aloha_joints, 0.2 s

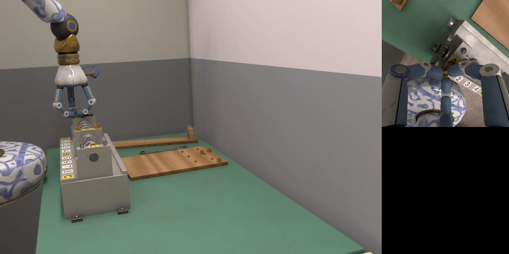R joints 74 3 103 135 -5 45 116, 318 132 150, 1 0 -100, 10 -100 0, 11, tips 0 -14 132, 12 5 132, -11 8 133. Torso joints 458. Base. Camera 306 -1027 353, 29 93 -22, 95 -30 -4
[1.294, 0.055, 1.792, 2.364, -0.080, 0.784, 2.028, 0.08, 0.000, -0.014, 0.132, 0.012, 0.005, 0.132, -0.011, 0.008, 0.133, 0.458, 0.000, 0.000, 0.000]

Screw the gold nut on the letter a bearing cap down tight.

[1.294, 0.055, 1.792, 2.365, -0.080, 0.784, 2.029, 0.13, 0.000, -0.017, 0.132, 0.015, 0.007, 0.132, -0.014, 0.010, 0.133, 0.458, 0.000, 0.000, 0.000]
